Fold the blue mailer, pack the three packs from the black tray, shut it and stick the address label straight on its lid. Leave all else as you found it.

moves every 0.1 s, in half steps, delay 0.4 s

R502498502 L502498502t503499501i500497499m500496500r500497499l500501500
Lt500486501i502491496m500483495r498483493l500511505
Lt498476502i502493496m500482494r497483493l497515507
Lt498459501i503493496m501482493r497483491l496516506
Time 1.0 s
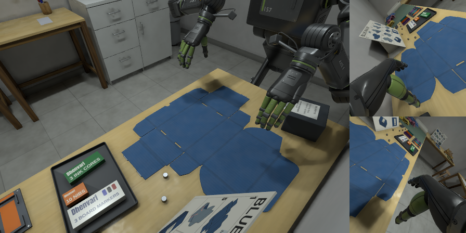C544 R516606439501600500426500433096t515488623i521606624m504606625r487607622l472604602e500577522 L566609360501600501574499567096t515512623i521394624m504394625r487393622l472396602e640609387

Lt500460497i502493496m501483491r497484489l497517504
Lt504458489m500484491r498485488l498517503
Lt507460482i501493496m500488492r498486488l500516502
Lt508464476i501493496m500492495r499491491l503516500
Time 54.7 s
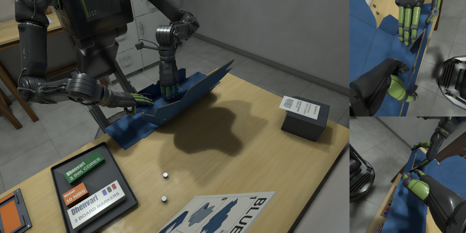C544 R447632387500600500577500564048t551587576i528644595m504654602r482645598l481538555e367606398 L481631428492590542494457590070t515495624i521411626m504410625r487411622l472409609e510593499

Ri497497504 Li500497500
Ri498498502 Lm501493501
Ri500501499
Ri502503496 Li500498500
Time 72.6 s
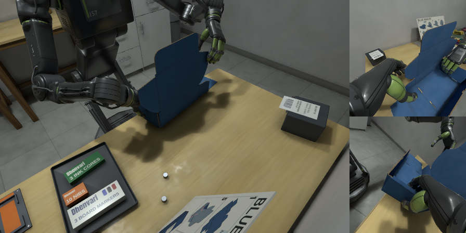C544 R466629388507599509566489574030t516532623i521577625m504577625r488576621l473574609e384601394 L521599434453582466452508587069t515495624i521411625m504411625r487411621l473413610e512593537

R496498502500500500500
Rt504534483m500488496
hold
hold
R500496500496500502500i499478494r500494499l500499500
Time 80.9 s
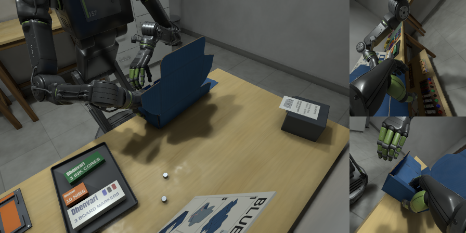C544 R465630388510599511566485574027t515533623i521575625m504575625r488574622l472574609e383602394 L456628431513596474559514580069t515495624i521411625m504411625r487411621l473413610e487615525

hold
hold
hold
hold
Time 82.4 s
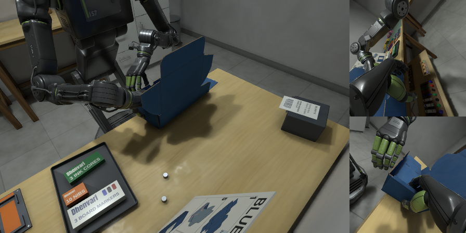C544 R465630388509599511566486574029t515531624i521575625m504575624r487574622l472574609e383602394 L454632426512596473560514579069t515495624i521411625m504411625r487411621l473413610e485616523

Rt499509498 L504498496l499498499
Rt500509498i500496500 L504498496l499497499
L504498498l498497499
Rt501510497i500495499m500498499l500499500 L504500500
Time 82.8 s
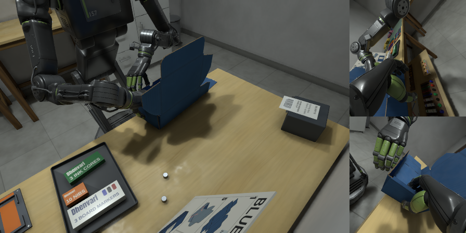C544 R465630388509599511566486574030t514530624i521575625m504575624r487574622l472574609e383602394 L455632425512596473560515579069t515495624i521411625m504411625r487411621l474413610e486616522

Ri500495499 Ll496496499
L502500500
Rm500498500 Ll495495499
Rl500499500 Ll495494498
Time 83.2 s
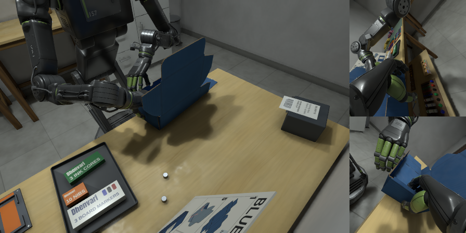C544 R465630388509599511566486574030t514530624i521575625m504575624r487574622l472574609e383602394 L456632424512595473560515579069t515495624i521411625m504411625r487411621l475413610e486616521

Ll494494498
Rt502510498 L500496500l494494498
R498498502 L492480504498494500500
R500498500 L484464505492488504500
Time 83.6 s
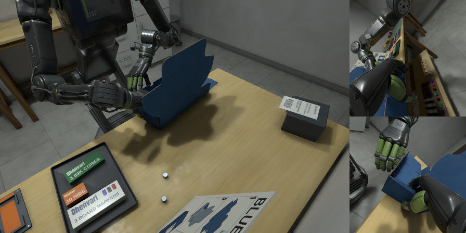C544 R465630388509599511566486574030t514530624i521575625m504575624r487573622l472573609e383602394 L456632424512595473560515579069t515495624i521411625m504411625r487411621l474410609e486615521

R502500498498502502500 L478454499484478507500l496499499
R506500496 L479450489478466509500l498500500e430526506
R508498494500504500500 L481452483476460509500l501503501
R506498494 L485454477476458509500l503502501e428520496
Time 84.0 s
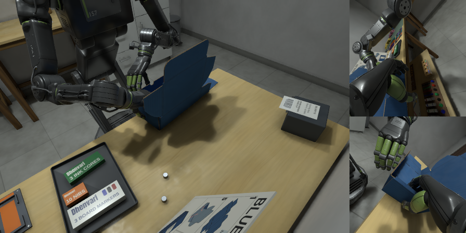C544 R466630387509599511566486574029t514530624i521575625m504575624r487573622l472572609e384601394 L454627425513594470555519581069t515495624i521411625m504411625r487411621l470405607e484616522

R504498496 L498458470478462509500l504504501e463508486
R504498498498502500500 L510462464480466507500e489502475
Rt503510498 L518466461480470507500e502498468
L518470463482472507500l500501501e492500470
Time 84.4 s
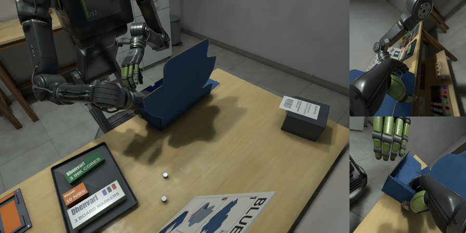C544 R467630386509599511567486573030t514530624i521575625m504575624r487573622l472572609e385601394 L450617419517589458527537589069t515495624i521411625m504411625r487411621l471407608e469621522

R498496502 L509482476488482503500l500502501e487500481
L502492494l500501501e492500496
Ll500499500
hold
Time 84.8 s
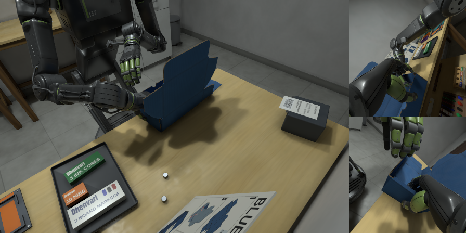C544 R467630386509599510568486572029t515530625i521575625m504575624r487573622l472572609e385601394 L454611411522584451507549587069t515495624i521411625m504411625r487411621l473409608e467622516

hold
hold
R502498504
hold
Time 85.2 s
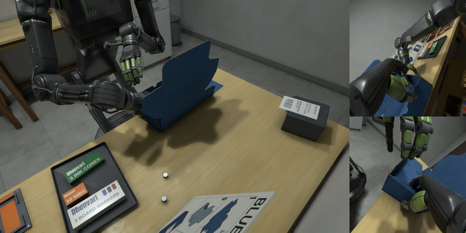C544 R467630386509599510568486572029t516531625i521575625m504575624r487573622l472572609e385601394 L454610410523583450505550586069t515495624i521411625m504411625r487411621l473409609e466622516

Rt500510497i500494499m500498500l500499500
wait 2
Lt505497501i501497500m500499500
Lt532480500i502485497m500489501r500496500
Lt553455487i503469490m500471498r499485498l497494498
Lt551433468i504458480m500448486r497467493l492482490
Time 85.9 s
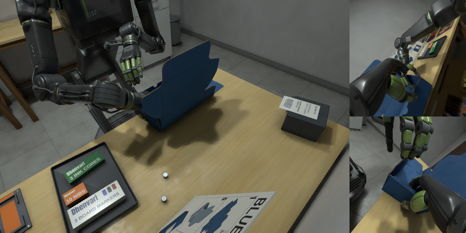C544 R467630386509599510568486572029t516531624i521575625m504575625r487573622l472572609e385601394 L454610410523583450505550586069t515495624i521411625m504411625r487411621l473409609e466622516

Lt519424454i504460474m500452481r496452479l490475484
Lt490439460i503477482m500469483r496461479l490473478
Lt481465476i502489490m500486489
Lt492490493i499501501m500496496
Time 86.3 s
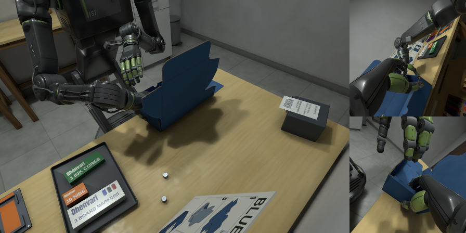C544 R467630386509599510568486572029t516531624i521575625m504575625r487573622l472572609e385601394 L454610410523583450505550586057t573444606i524374612m504371620r486387618l468399604e466622516

Lt496505505i493523519m500519513r500508507l499499498
Lt495520512i490555530m500569518r502550521l502521516
Lt483534513i493581523m501599487r506592501l510562516
Lt472544503i497572508m502583458r507590462l516580486
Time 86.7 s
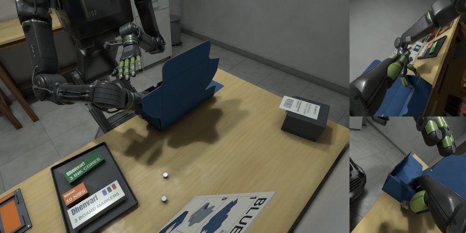C544 R467630386509599510568486572029t516531624i521575625m504575625r487573622l472572609e385601394 L454610410523583450505550586029t560398575i526359600m504350606r483357599l460376585e466622516

Lt470538496i501544498m502541455r505554451l514561461
Lt479526495i500514497m501509477r502515466l510525462
Lt489512496i500502499m501502493
Lt495503495i500503499m500500495r500500494l501500494
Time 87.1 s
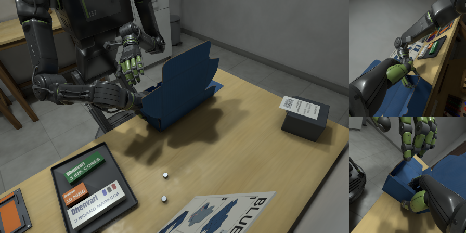C544 R467630386509599510568486572029t516531624i521575625m504575625r487573622l472572609e385601394 L454610410523583450505550586000t544428588i517434628m505447602r488445604l468436601e466622516

L503502490500502500500t497502497i500502499r500499495l500500496
L510506468502506500500
L512510455502510502500t499501499m500500499
L512512455500510500500
